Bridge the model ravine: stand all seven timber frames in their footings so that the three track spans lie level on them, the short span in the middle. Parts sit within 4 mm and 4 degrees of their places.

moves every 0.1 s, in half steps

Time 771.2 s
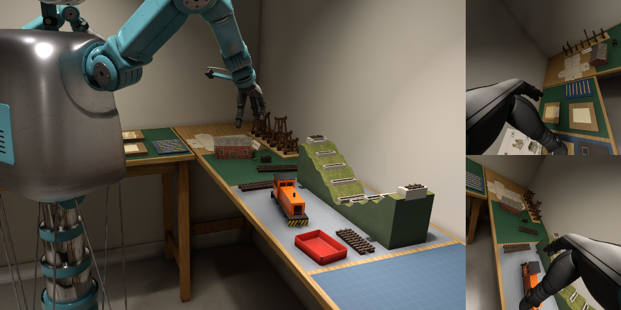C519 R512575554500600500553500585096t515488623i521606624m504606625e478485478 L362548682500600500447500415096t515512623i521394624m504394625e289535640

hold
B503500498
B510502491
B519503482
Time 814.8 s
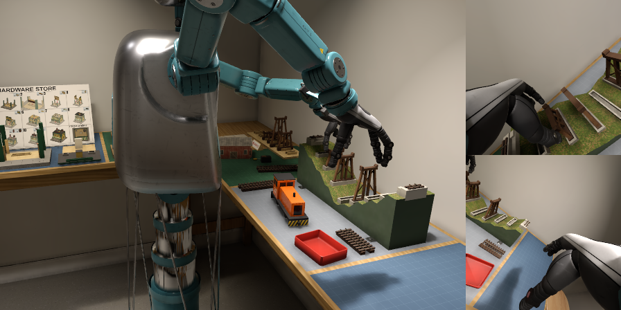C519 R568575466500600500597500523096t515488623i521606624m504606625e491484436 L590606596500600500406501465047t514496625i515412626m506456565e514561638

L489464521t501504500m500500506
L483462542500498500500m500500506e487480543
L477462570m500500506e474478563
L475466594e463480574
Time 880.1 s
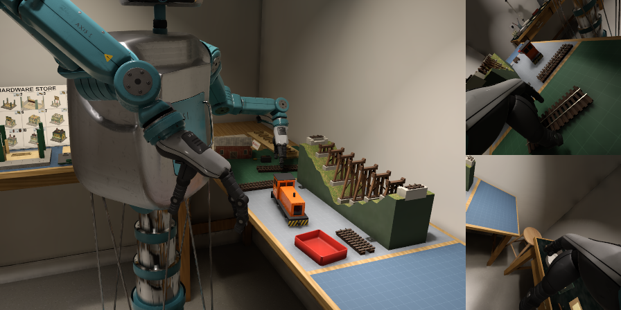C519 R490575398500600500593500463096t515488623i521606624m504606625e409484418 L547641653500600505485495599050t515498625i515409626m506457574e487578643

L500504498
hold
hold
hold
L500510500t500496500i500503500
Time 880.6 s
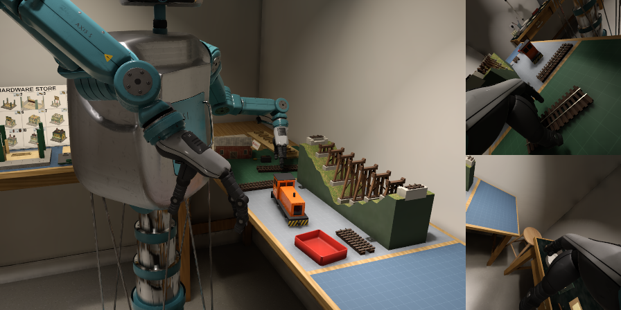C519 R490575398500600500593500463096t515488623i521606624m504606625e409484418 L548641653500600505485495599050t515498625i515409626m506457574e487578643

L502522500
L502526500t500496500i500503500
L500526500t500496500i500503500
L500520500t500496500i500503500
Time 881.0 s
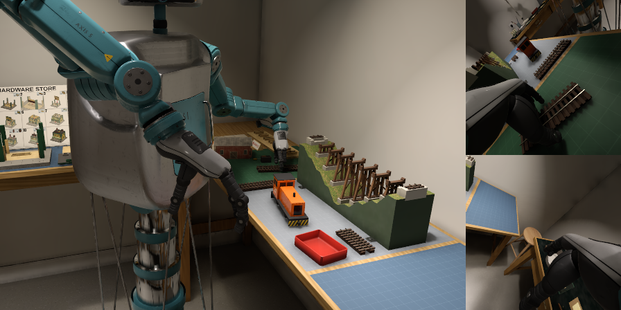C519 R490575398500600500593500463096t515488623i521606624m504606625e409484418 L548646653500600505485495599044t515494625i515413626m506457574e489579642

L500512500t500496500i500503500
Lt500496500i500504500
hold
Lt500497500i500504500
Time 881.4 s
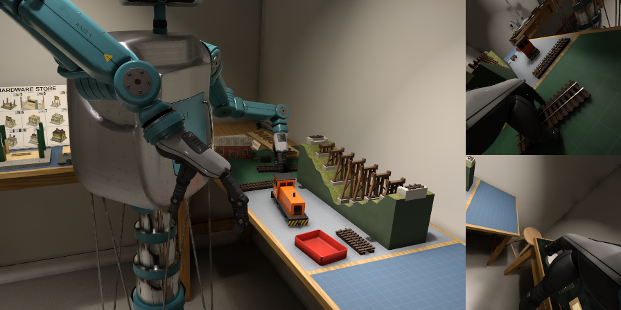C519 R490575398500600500593500463096t515488623i521606624m504606625e409484418 L548647653500600505485495599038t515489625i515416626m506457574e490579641

Lt500497500i500504500
Lt500497500i500504500
Lt500497500i500504500
Lt500496500i500505500
Li500505500
Lt500499500i500502500
Lt500496499i501505499m500500499
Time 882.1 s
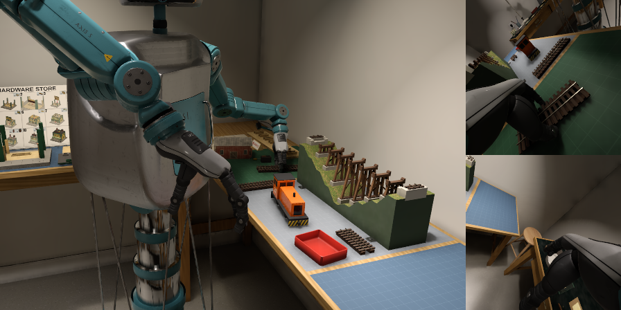C519 R490575398500600500593500463096t515488623i521606624m504606625e409484418 L548647653500600505484495599031t515485625i515421626m506457574e490579641

Lt500492499i501508499m500500497
hold
L500498500t501491499i501508499m500500497
L500484500i501508499m500500497
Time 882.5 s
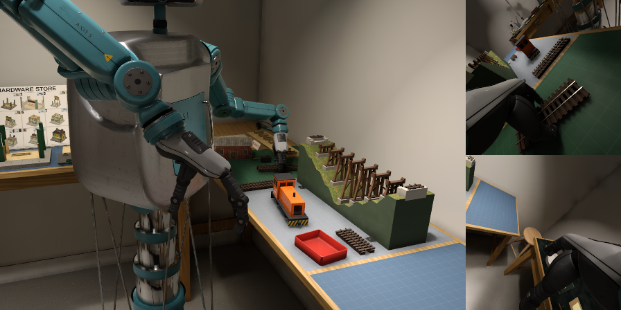C519 R490575398500600500593500463096t515488623i521606624m504606625e409484418 L548647653500600505484495599028t515483624i515423625m506457571e490579641

L500464500500500498500m500500497
L500432500500498498500i500508499m500500497
L500408500500496500500m500500497
L502394496502486500500
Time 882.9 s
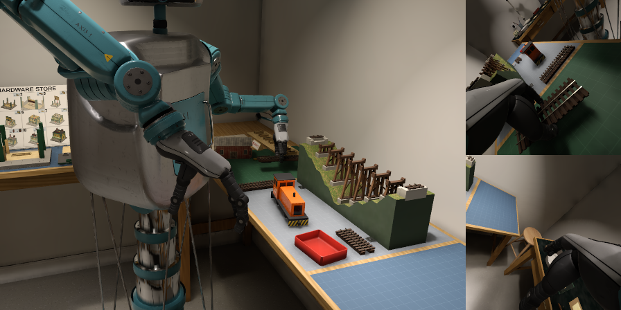C519 R490575398500600500593500463096t515488623i521606624m504606625e409484418 L548634653501600505483495598028t515483624i515424625m506457567e485577645

L505390489502474500500m500500497
L513392477500466502500
L518396468500464502500
L526404455500464502500t500492499m500499498
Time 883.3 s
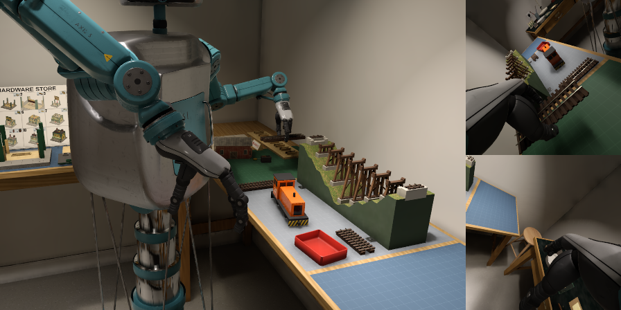C519 R490574398500600500593500463096t515488623i521606624m504606625e409484418 L550611649499600507462493592028t516483624i515424625m506457564e480574647

L531412443500466502500
L538424432500466500500
L544434423500466500500
L547446415500466502500
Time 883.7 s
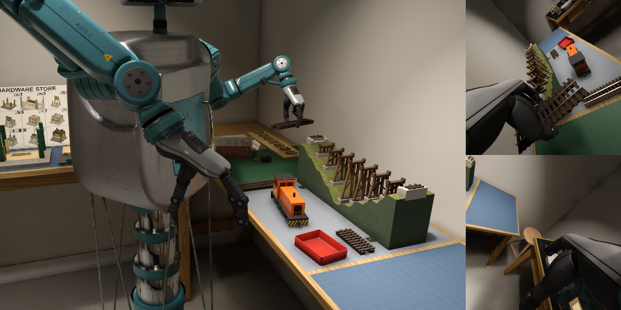C519 R490575398500600500593500463096t515488623i521606624m504606625e409484418 L558595635497600507440492580029t515483624i515424625m506456563e484573647

L549456411500464502500
L552466408500464502500
L552474406500466500500
L554480404500466500500
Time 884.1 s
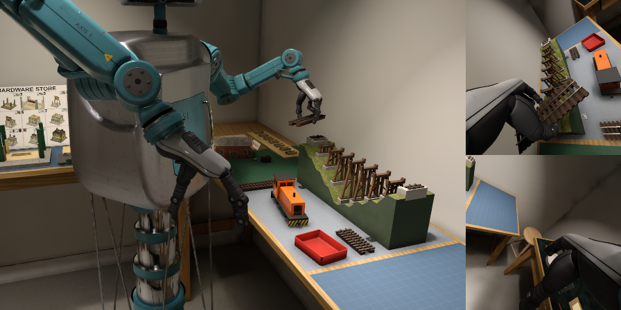C519 R490575398500600500593500463096t515488623i521606624m504606625e409484418 L568587616494600507422490562029t515483624i515424625m506456563e494568648

L554486404500466500500
L544494421498472500500e554436507
L534498440498478500500e543430507
L528500451498482502500e540436503
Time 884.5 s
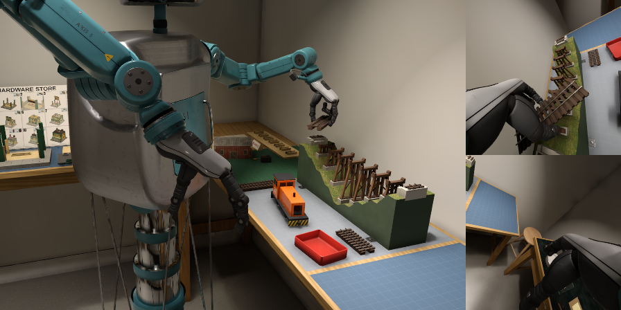C519 R490575398500600500593500463096t515488623i521606624m504606625e409484418 L577585600492599506412490547029t515483624i515424625m506456563e506554650

L528502455498482500500e544474485
L532504450500480500500e553534458
L538504438500478502500e565566433
L541504428500476502500e570558422
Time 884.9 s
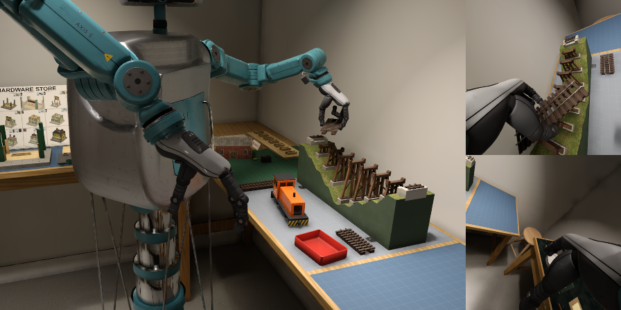C519 R490574398500600500593500463096t515488623i521606624m504606625e409484418 L583585589490599505407489534029t515483624i515424625m506456563e517557642

L546508417500472500500e571544414
L552512408500468500500e573536400
L554514404500466500500
L552516402500466500500
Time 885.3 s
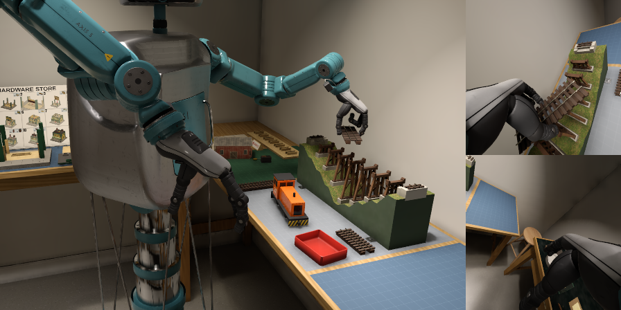C519 R490574398500600500593500463096t515488623i521606624m504606625e409484418 L594588569488599502401487510029t515483624i515424625m506456563e532565621

L552520404500466500500
L552524406500466500500
L552528406500464500500
L551530410500466500500
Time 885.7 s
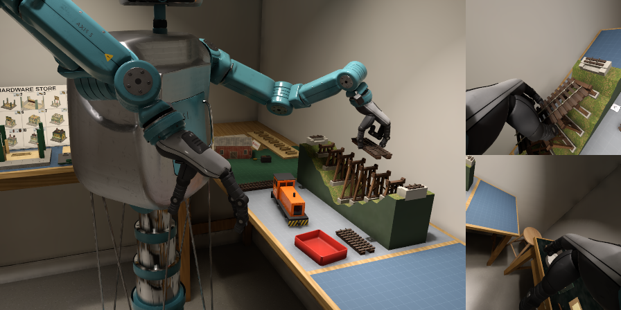C519 R490574398500600500593500463096t515488623i521606624m504606625e409484418 L604592551487599500402487488029t515483624i515424625m506456563e541566596

L546532419498470502500
L538534432498474500500
L525530459500482500500
L512524481500490500500
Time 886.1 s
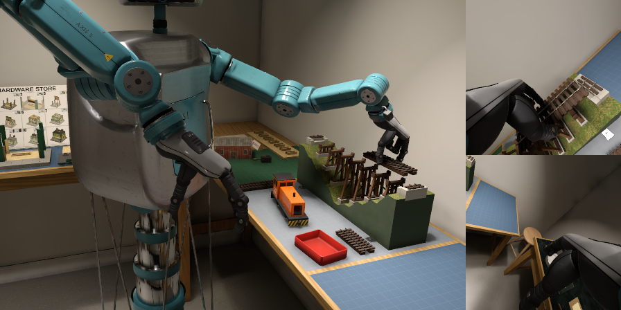C519 R490575398500600500593500463096t515488623i521606624m504606625e409484418 L613598533486599497407486467029t515483624i515424625m506456563e544562576

L504516497
hold
hold
hold
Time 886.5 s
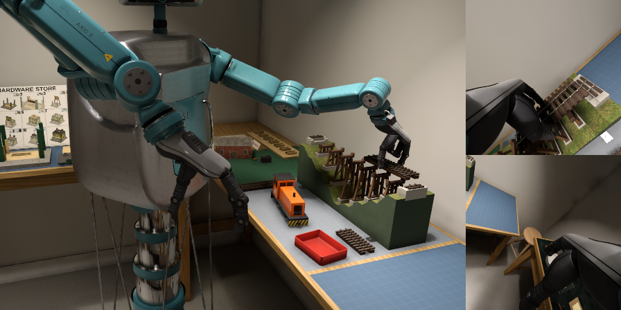C519 R490575398500600500593500463096t515488623i521606624m504606625e409484418 L614600533486599496407486465029t515483624i515424625m506456563e544562575

hold
hold
L498504498
L497506496
L498510496
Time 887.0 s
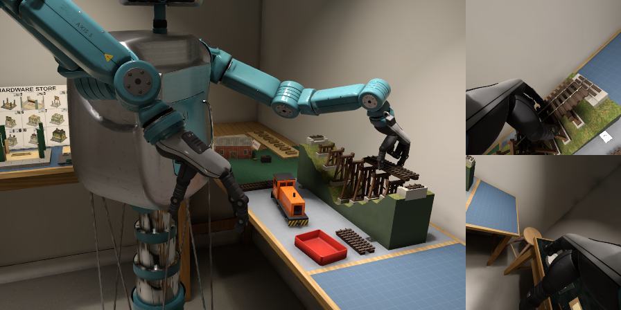C519 R490575398500600500593500463096t515488623i521606624m504606625e409484418 L613601532486599496407486465029t515483624i515424625m506456563e543563575

L500512498
L500512500
L500512502
L500512502
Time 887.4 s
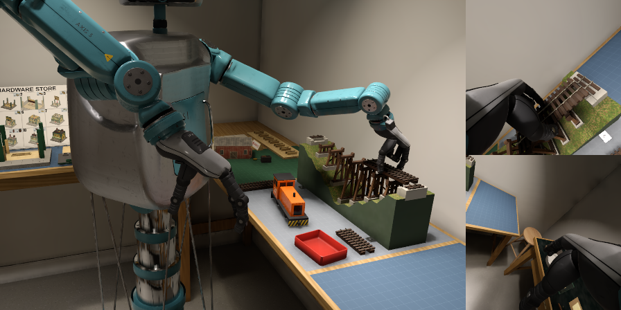C519 R490575398500600500593500463096t515488623i521606624m504606625e409484418 L613604532486599496407485465029t515483624i515424625m506456563e543563574

L500512500
L500510500
L500510500
L500508498
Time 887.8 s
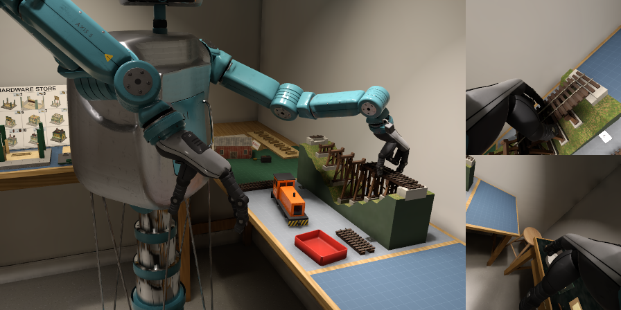C519 R490575398500600500593500463096t515488623i521606624m504606625e409484418 L613606532486599496407486465029t515483624i515424625m506456563e543564574

L500506496
L500504498
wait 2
Lt500494500i501505500
L500502500t500498500i500502500
Lt500501500i500499500
Lt500501500i500499500
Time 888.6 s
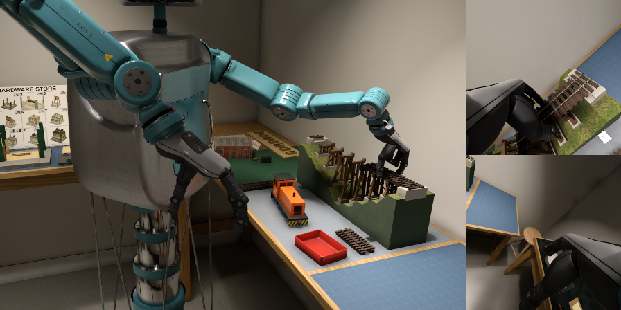C519 R490575398500600500593500463096t515488623i521606624m504606625e409484418 L613607532486599496407486465031t515485624i515422625m506456563e542565574

Lt500502500i500498500
Lt500503500i500498500
Lt500506500i500494500m500501502
L500496500t500509500i500490500m500501506
L502482500m500502507
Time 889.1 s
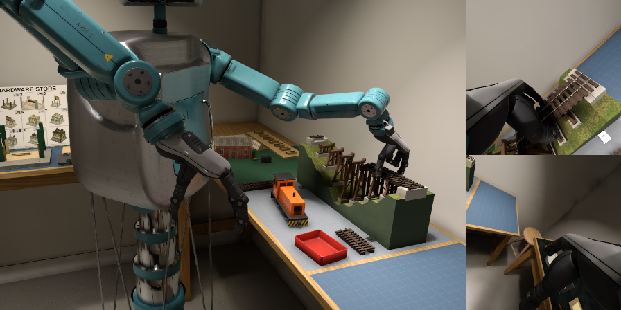C519 R490575398500600500593500463096t515488623i521606624m504606625e409484418 L613607532486599496407486465037t515489624i515418625m506456564e542565574

L500466502m500500506
L491454507502510500500m500499505
L480448514502522500500m500499504
L465448524500532500500e502504563
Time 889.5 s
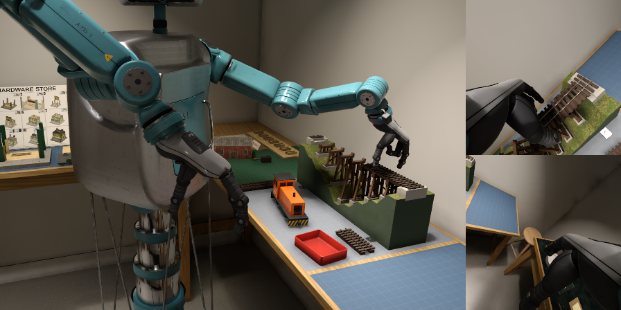C519 R490575398500600500593500463096t515488623i521606624m504606625e409484418 L611598533486599498405486472046t515495624i515411625m506456573e543563578

L454452533500536500500
L447460538500538498500m500500501
L447464540500540498500
L444468544500540500500
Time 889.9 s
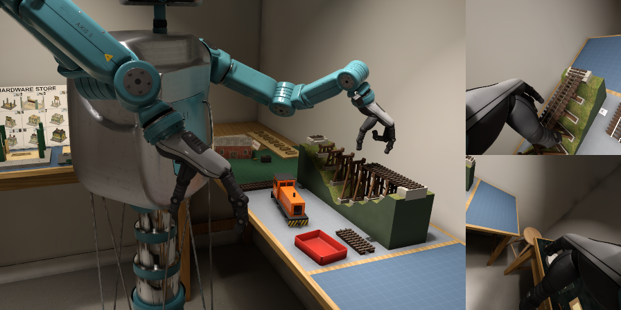C519 R490575398500600500593500463096t515488623i521606624m504606625e409484418 L601589541488599502401488499046t515495624i515411625m506456574e542566594

L442472545500538500500
L442476547500538500500
L442478547500540500500
L442482547498540500500
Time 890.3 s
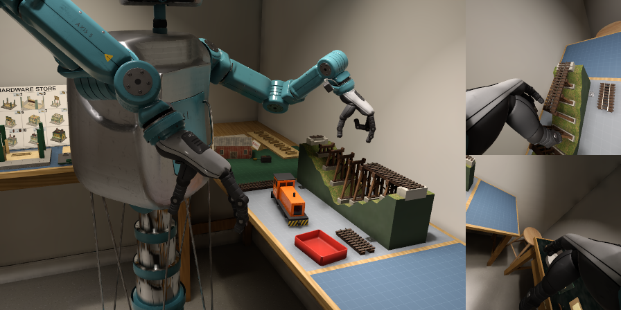C519 R490575398500600500593500463096t515488623i521606624m504606625e409484418 L589583551491599505404490527046t515495624i515411625m506456574e537567610

L442484547498538500500
L442486549498538500500
L443490552498538500500
L443494552498540500500
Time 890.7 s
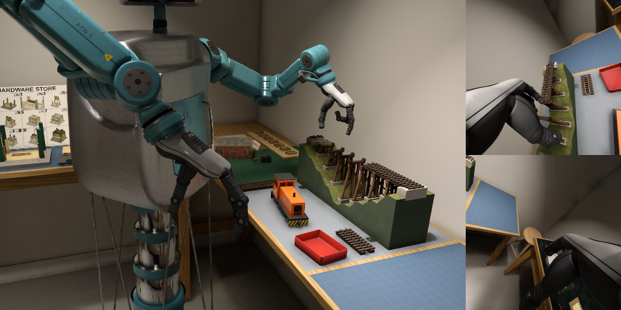C519 R490575398500600500593500463096t515488623i521606624m504606625e409484418 L577580561494600506415491553046t515495624i515411625m506456574e528565627

L441496551500540502500e446460582
L441496551500538502500e438454583
L443500552498538500500e430450576
L446502548498538500500e431476558
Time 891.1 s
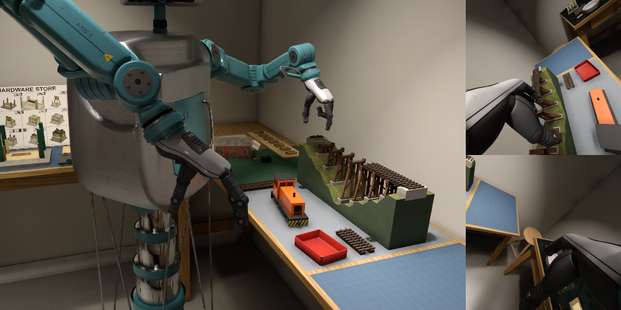C519 R490575398500600500593500463096t515488623i521606624m504606625e409484418 L566580571495600507431492572046t515495624i515411625m506456574e515556644

L448504548498536500500e436518531
L448510550498536502500e438552511
L447516554498536502500e437560502
L449522556500538500500e437550502
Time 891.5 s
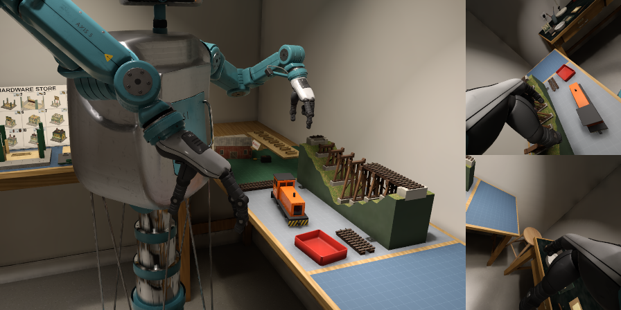C519 R490575398500600500593500463096t515488623i521606624m504606625e409484418 L554581583499600506456494590046t515495624i515411625m506456574e501563648

L451526558500538500500e442542499
L459526555500536502500
L470524551500532502500
L481518540500522502500
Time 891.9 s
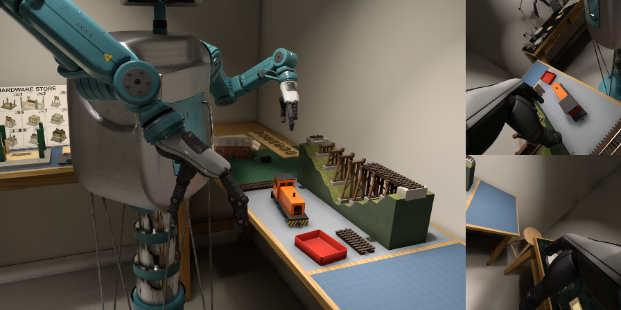C519 R490575398500600500593500463096t515488623i521606624m504606625e409484418 L546586593501600505479495598046t515495624i515411625m506456574e490571647

L489512527500514502500
L494506515500508502500
hold
hold
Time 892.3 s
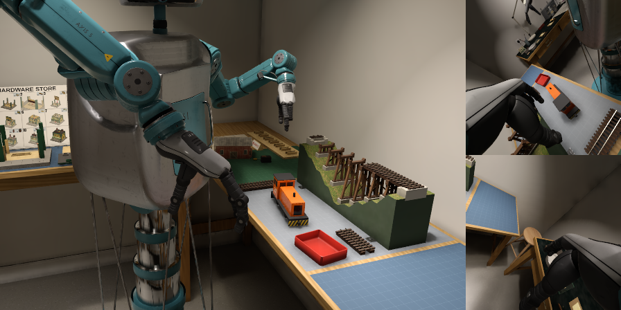C519 R490575398500600500593500463096t515488623i521606624m504606625e409484418 L543588598500600504489496599046t515495624i515411625m506456574e488572647

hold
B501499503
B503495515
B506490532
B510485548
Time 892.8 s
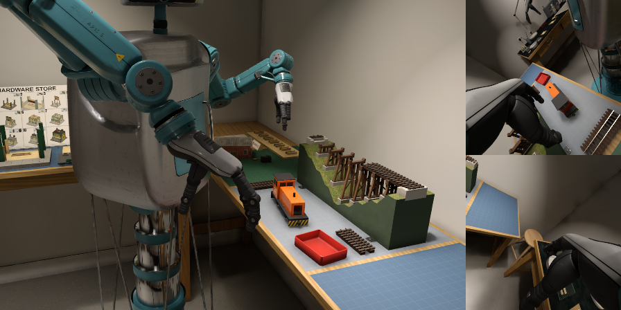C519 R496574399500600500595500468096t515488623i521606624m504606625e415484414 L540588600500600504484496599046t515495624i515411625m506456574e483572647

B512482557
B512482557
B510485549
B507489535
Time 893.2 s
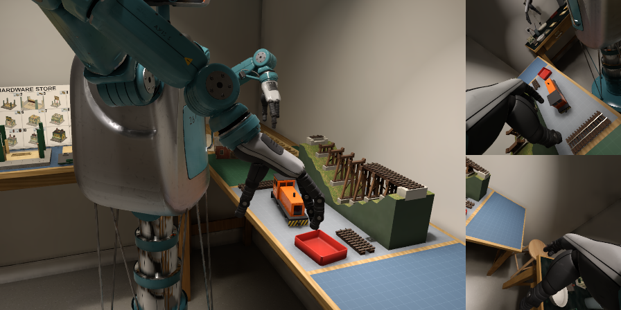C519 R518575400500600500598500482096t515488623i521606624m504606625e437484402 L531588606499600504469496595046t515495624i515411625m506456574e466572643

B503495517
hold
hold
hold
